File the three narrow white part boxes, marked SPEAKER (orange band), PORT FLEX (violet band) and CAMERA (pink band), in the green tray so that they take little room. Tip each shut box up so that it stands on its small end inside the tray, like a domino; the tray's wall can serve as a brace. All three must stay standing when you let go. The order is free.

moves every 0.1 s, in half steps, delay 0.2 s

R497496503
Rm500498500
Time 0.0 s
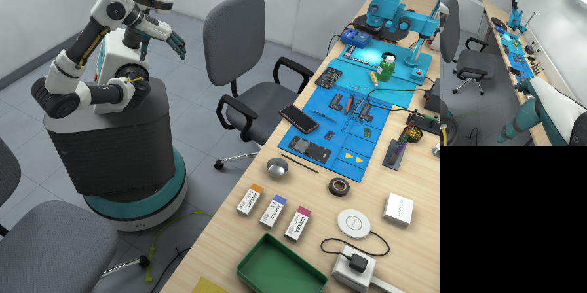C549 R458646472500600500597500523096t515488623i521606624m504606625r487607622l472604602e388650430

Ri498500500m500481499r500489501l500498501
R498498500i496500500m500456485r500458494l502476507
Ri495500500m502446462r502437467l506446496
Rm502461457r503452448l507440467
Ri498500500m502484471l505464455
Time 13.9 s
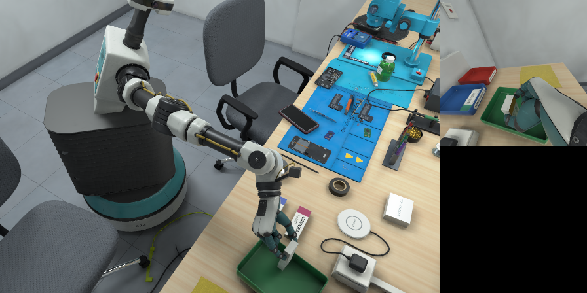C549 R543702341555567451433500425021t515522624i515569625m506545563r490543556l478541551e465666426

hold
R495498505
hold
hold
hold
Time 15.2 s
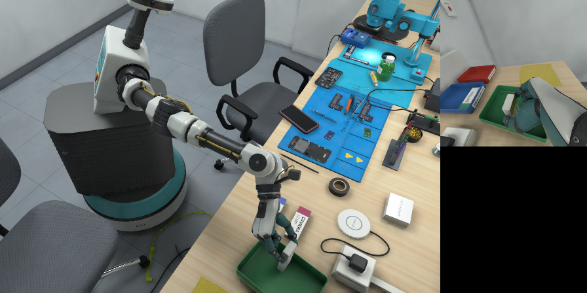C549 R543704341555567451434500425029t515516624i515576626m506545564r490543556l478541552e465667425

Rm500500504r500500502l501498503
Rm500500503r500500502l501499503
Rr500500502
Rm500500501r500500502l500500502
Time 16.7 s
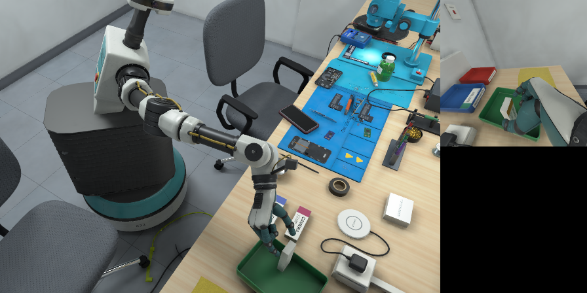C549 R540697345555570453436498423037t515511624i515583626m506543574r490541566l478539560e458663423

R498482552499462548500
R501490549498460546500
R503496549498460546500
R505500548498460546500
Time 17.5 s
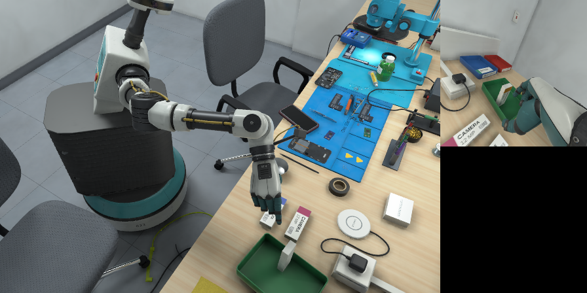C549 R540694365523593471490473404037t515511624i515583626m506543574r490541566l478539560e452657423

R510516545494458545500
R510518545492458545500
R513522546492458547500
R512524544492458547500
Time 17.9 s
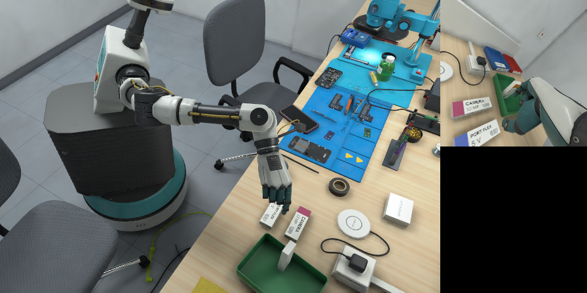C549 R541697374501595470526471408037t515511624i515583626m506543574r490541566l478539560e454655425

R512528544492458545500
R512532542490458545500
R511534540490458543500
R508536535491462541500
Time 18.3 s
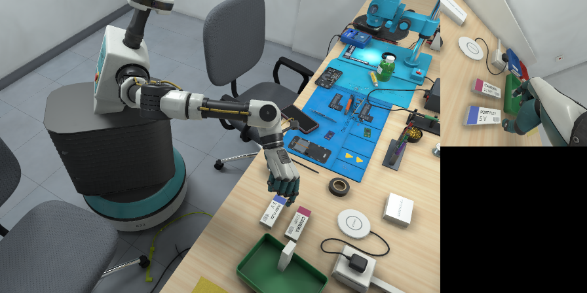C549 R544702382481591462559480422037t515511624i515583626m506543574r490541566l478539560e458653428

R506532527492468535500
R503528520493476524500
R501524514495484515500
R498516509498492509500
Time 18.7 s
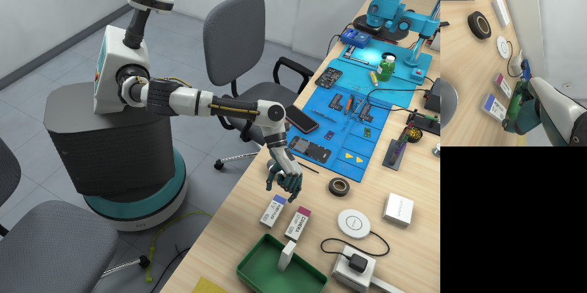C549 R545709388468580449581495441037t515511624i515583626m506543574r490541566l478539560e462653432

R499510504
R499504502
hold
R496496501
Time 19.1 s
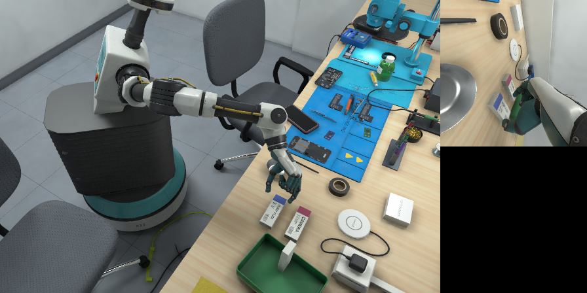C549 R546714390466576445585501447037t515511624i515583626m506543574r490541566l478539560e464654432

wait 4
R498496500
hold
R498494500
R498494500
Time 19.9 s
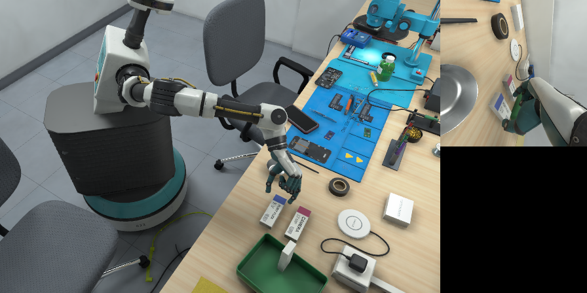C549 R546714390466576445585500447037t515511624i515583626m506543574r490541566l478539560e464654432

hold
hold
R496506501
R499518502500500498500
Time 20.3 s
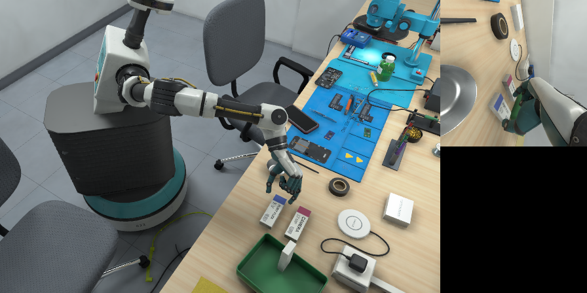C549 R546714389466576445585500447037t515511624i515583626m506543574r490541566l478539560e465654432

R499530502
R499530502
R496526501
R496520501
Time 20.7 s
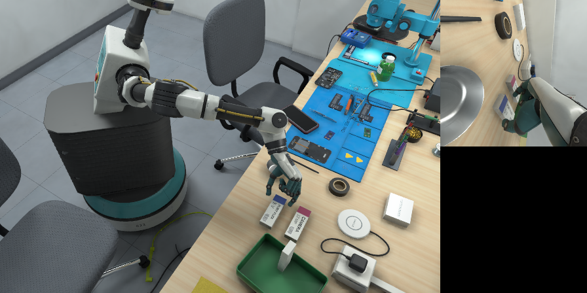C549 R547719389466577445585500447037t515511624i515583626m506543574r490541566l478539560e465655432

R496514501
R499508502
R499502502
R497500503
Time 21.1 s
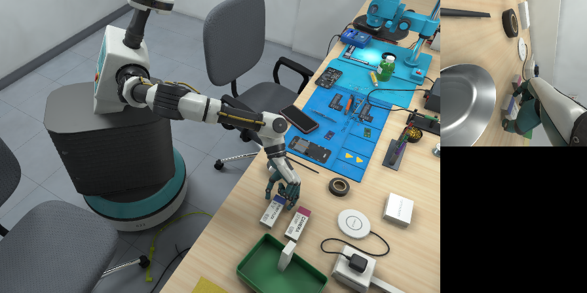C549 R546723389466577445585500447037t515511624i515583626m506543574r490541566l478539560e466657432

R496498501
hold
hold
hold
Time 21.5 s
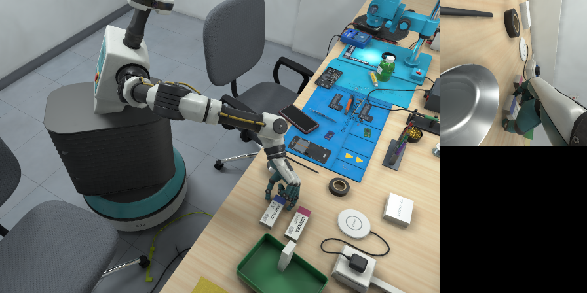C549 R547724389466577445585500447037t515511624i515583626m506543574r490541566l478539560e467657432

Rt500505500i500496500
hold
Rt500505500i500495500
Rt500504500i500495500
Ri500494500
Rt500503500i500494500
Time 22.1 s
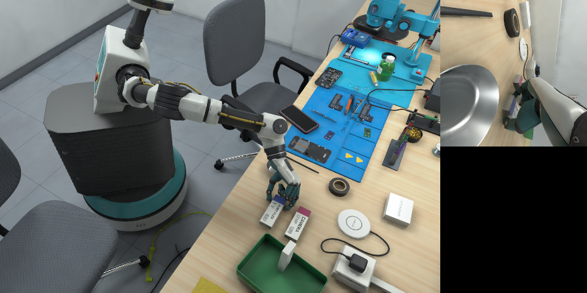C549 R547724389466577445585500447030t515516624i515579626m506543574r490541566l478539560e467657432

Rt500504500i500494499
Ri500493499
Rt500504500
Rt500503500i501497500l501500499
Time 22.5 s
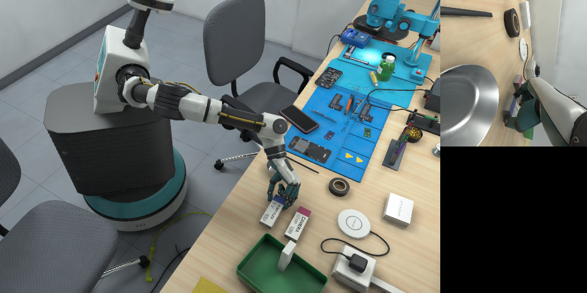C549 R547724389466577445585500447023t516520624i515572626m506543574r490541566l478539560e467657432

Rt500508499i501493499m500500498r500500498l501500498
Rt500511498i501489498m500500497r500500497l501500497
Rm500500497r500500497
Rt501513497i501488497m500500497r500500497l501500497
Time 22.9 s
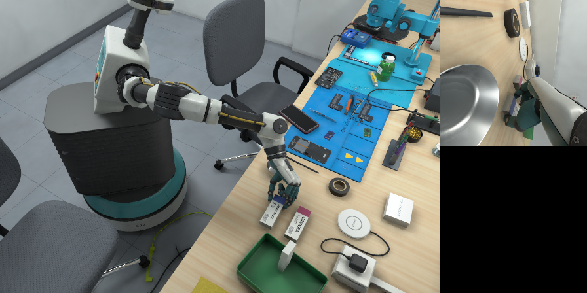C549 R547724389466577445585500447021t515520625i516570625m506543573r490541565l479539559e467657432

Rm500500497r500500497
Rt501512498m500500497r500500497l500500498
Rm500500497r500500497l500500498
R496492501
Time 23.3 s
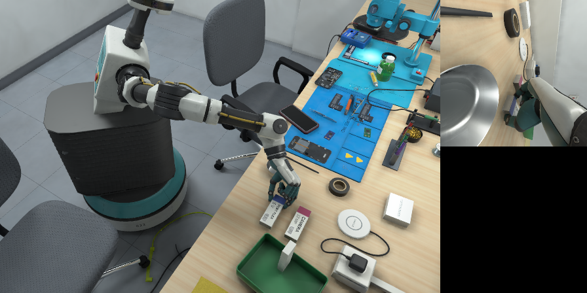C549 R547724389466577445585500447020t515522624i515569625m506543569r490540561l479539555e467657432

R496476501m500500497r500501497l500501498
R493454497501502498500
R491432490501510487500
R487422478505520476500m500501498r499501499l500501499
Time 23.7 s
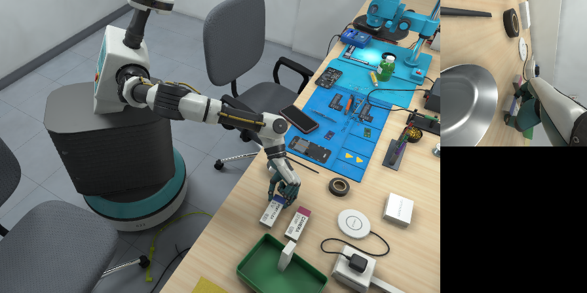C549 R547723389466577445585500447020t515521624i515569625m506544566r491541558l479540553e466657432

R482420467506532464500
R479424462508540455500
R476432458507542451500
R475440456509544449500
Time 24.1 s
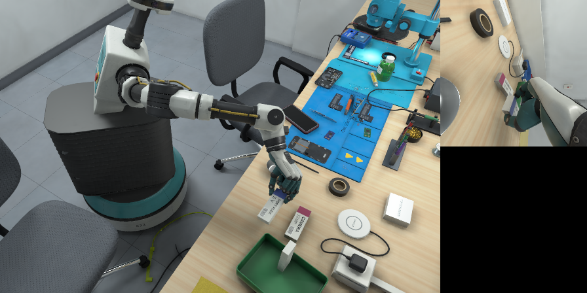C549 R545710386471583452577490437020t515521624i515569625m506544563r490542556l478541552e461654430

R475448454507542449500
R477454454507542449500
R475460454507544449500
R477464456509544449500
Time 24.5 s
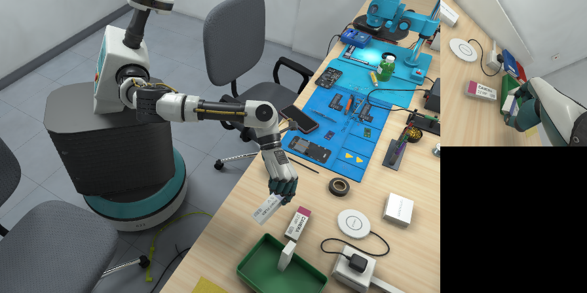C549 R542698377489592463549472417020t515521624i515569625m506545563r490542556l478541551e454655426

R477470456507542449500
R478472458507542449500
R477478456507542449500
R480480457505542450500
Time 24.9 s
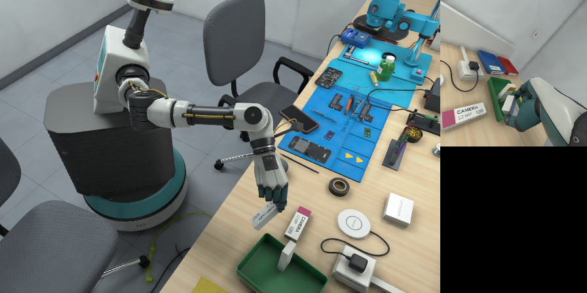C549 R539692368512594468512467406020t515521624i515569625m506545563r490542556l478541551e450657422

R482486457505542452500
R482490459505542450500
R485494460505542450500
R489498461505540452500
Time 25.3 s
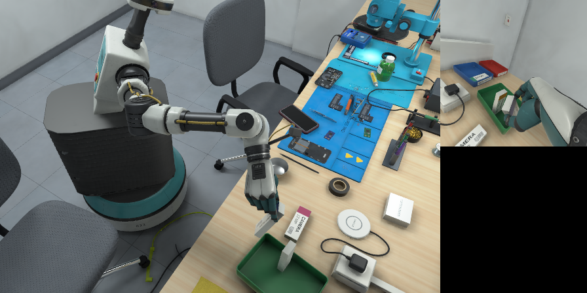C549 R537689359534588466475473407020t515521624i515569625m506545563r490542556l478541551e448659420

R494504464503536458500
R498508472502530465500
R499510480502524473500
R501510485501516479500
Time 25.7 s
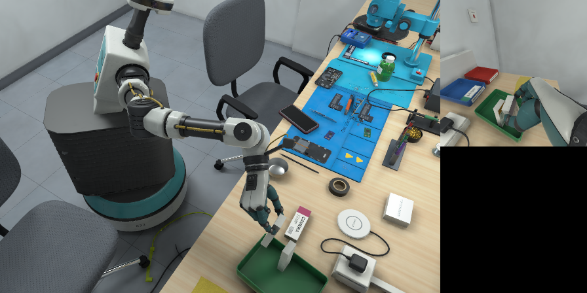C549 R536689351550575457445490417020t515521624i515569625m506545563r490542556l478541551e450661420

R500508492499510488500
R500506498
R498500500
hold
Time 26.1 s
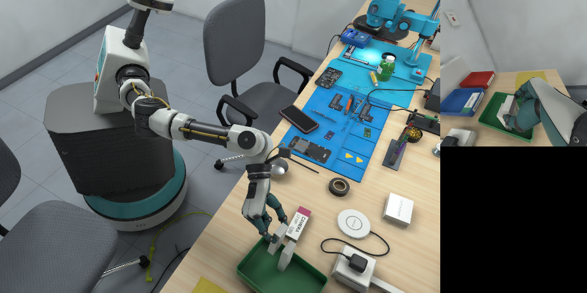C549 R537691347555568451434500425020t515521624i515569625m506545563r490542556l478541551e453662421

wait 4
R495496503
hold
hold
R495498503502500500500
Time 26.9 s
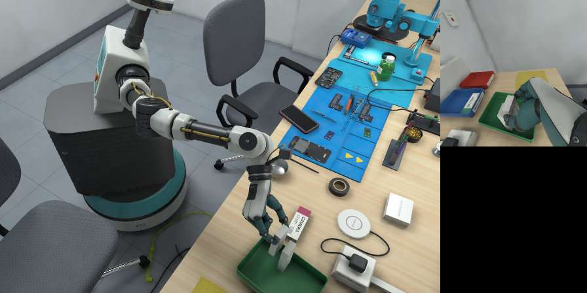C549 R537692346555567451434500425020t515521624i515569625m506545563r490542556l478541551e454662422

hold
R495496503
R497500503
R499508502
R500520500
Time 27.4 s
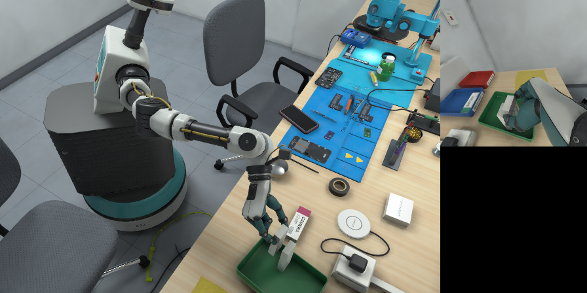C549 R537692346555568451434501425020t515521624i515569625m506545563r490542556l478541551e454662421

R501530498
R501534498498498500500
R500534498
R498528500
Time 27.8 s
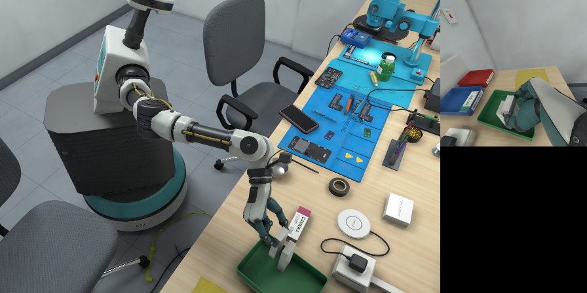C549 R538696346555568451434501425020t515521624i515569625m506545563r490542556l478541551e455663421

R497522503
R497516505
R495510503
R495504503
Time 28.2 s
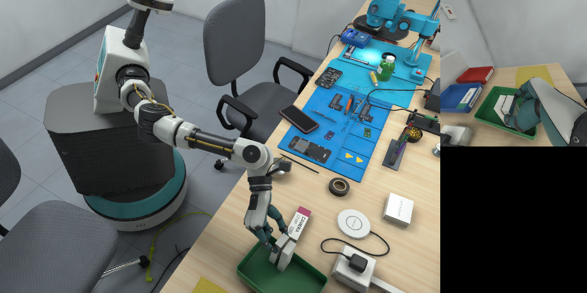C549 R538702345556567451434500425020t515521624i515569625m506545563r490542556l478541551e455666420

R495504503
R497504503
R496504501
Rt498512498r500501499
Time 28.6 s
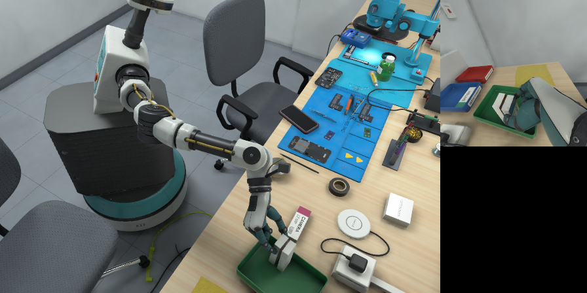C549 R538704346556567451434500425020t516521624i515569625m506545563r490542556l478541551e455667420

hold
hold
R496496501500500500500
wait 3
R495498503
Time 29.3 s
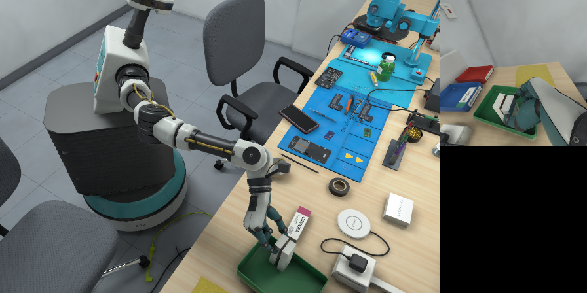C549 R538703345556567451434500425021t516521625i515568625m506545563r490543556l478541551e455667420

R495496503
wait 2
R496496501
Rt499510498i501491498
Rt500504499i501497499
Rt500499500i500501500
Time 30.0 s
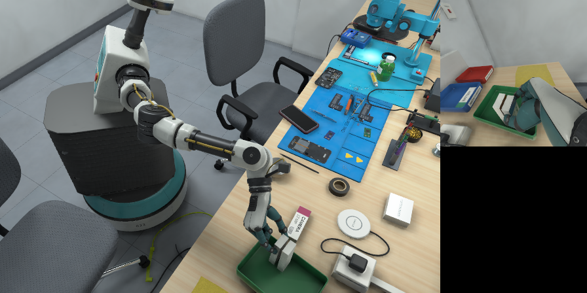C549 R538703345556567451434500425021t515521625i515568625m506545563r490543556l478541551e455667420

Rt500497500i500503500
Rt500495500i500504500
Rt500489500i500513500m500499505r500498503l500499503
Rt500493500i500511500m500500506r500498506
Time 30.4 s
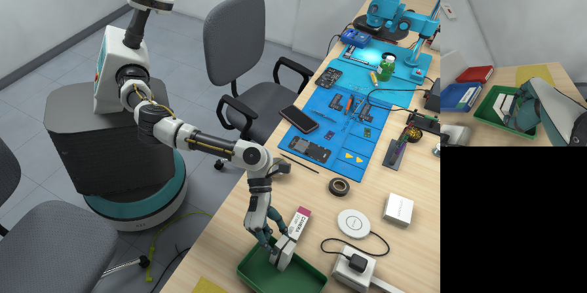C549 R538703345556567451434500425024t515518624i515571625m506545563r490543556l478541551e455667420

Ri500506500m500500506r500499505l501497504
Ri500501500m500500506l501499505
Rm500499505r500500502
Rr500500502
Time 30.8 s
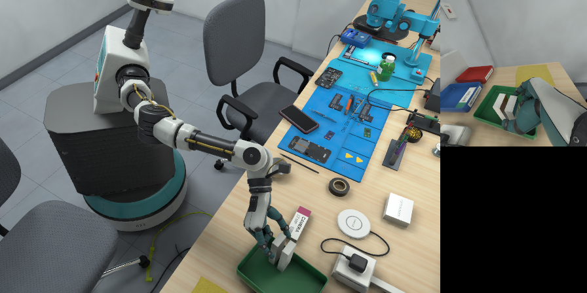C549 R538703345556567451434500425037t515511624i515582625m506544570r490541561l479539555e455667420

Rr500500502l500500502
Rr500500502
Rr500500502
hold
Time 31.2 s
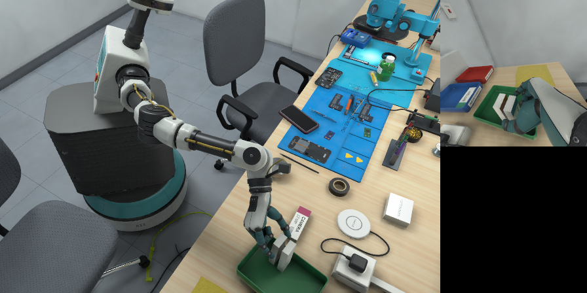C549 R538703345556567451434500425037t515511624i515582625m506543574r490541564l479539559e455667420

Rr500500501
hold
R493492506
R487482513502500500500
R481466523502500501500
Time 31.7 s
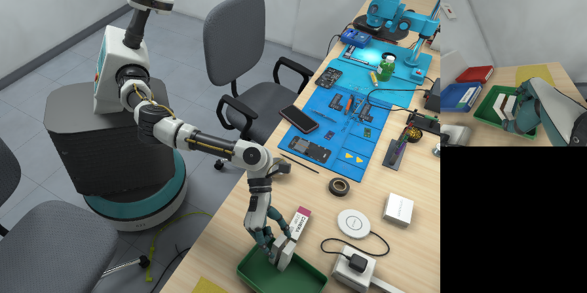C549 R538703345556567451434500425037t515511624i515582625m506543574r490541566l478539560e455667420

R475446533501498504500
R479434542499490515500
R489436548499478529500
R501448547499468541500
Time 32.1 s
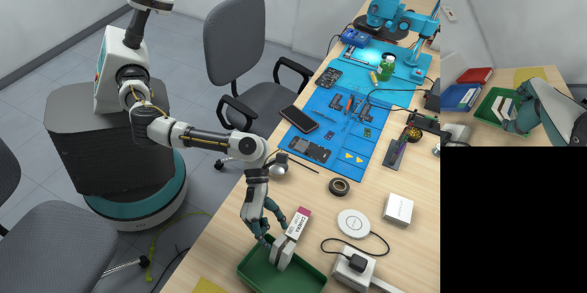C549 R535696350555568452435499424037t515511624i515582625m506543574r490541566l478539560e451666418

R512464544499464548500
R519478539497462550500
R525490537497462550500
R529498534497462548500
